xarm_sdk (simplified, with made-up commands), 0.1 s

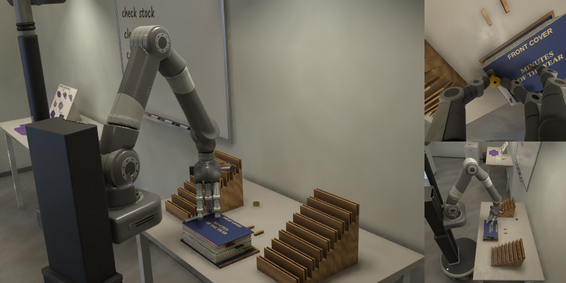R 464 7 115, -4 -4 -100, -77 -63 5, 20, tips 0 -23 175, 30 95 176, 0 21 176, -30 101 174. Base. Camera -777 -1152 861, 71 64 -28, 66 -75 -6
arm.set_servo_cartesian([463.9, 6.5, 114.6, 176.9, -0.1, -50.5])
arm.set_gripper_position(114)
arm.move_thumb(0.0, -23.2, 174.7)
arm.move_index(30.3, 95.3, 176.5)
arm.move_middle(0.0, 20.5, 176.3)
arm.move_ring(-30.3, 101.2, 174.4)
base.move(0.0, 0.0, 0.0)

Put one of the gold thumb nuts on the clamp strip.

arm.set_servo_cartesian([462.0, 7.7, 112.5, 176.8, -0.1, -72.8])
arm.set_gripper_position(30)
arm.move_thumb(0.0, -14.2, 171.7)
arm.move_index(30.3, 94.9, 176.6)
arm.move_middle(0.0, 5.8, 171.3)
arm.move_ring(-30.3, 107.5, 170.0)
